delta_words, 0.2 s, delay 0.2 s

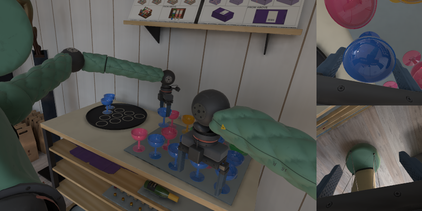R 133 376 429, 0 100 0, 72 0 -69, 110. L 67 466 1087, 0 100 -1, 34 0 -94, 88. Base. Camera 611, 2 37 93, 100 -6 0

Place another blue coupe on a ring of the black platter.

R right 0 L left 75 down 5 away 71 cw 1 close 3
